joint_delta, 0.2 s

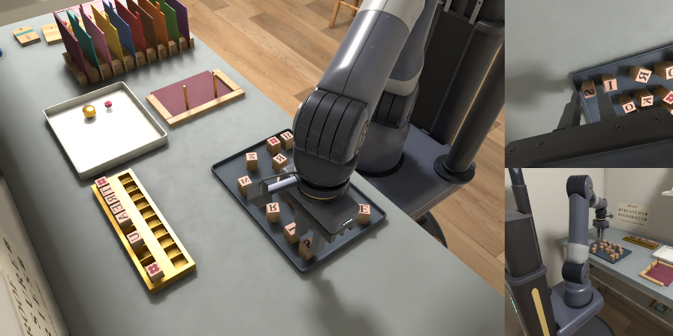R joints -27 20 85 0 75 27, 429 185 850, 0 0 -100, 0 -100 0, 26. Torso joints 284. Base. Camera 706 423 1390, -39 -55 -74, -82 58 0

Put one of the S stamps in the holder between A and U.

R500502503500496500500
